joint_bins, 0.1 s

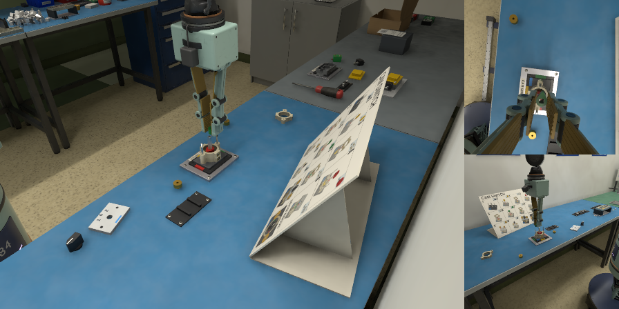R joints -23 24 118 0 37 -37, 620 251 122, 3 1 -100, 86 -50 1, 20. Torso joints 46. Base. Camera 764 -453 553, -11 80 -59, 99 13 -1

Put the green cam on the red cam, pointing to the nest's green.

128 128 128 128 128 128 25 128 128 128 128
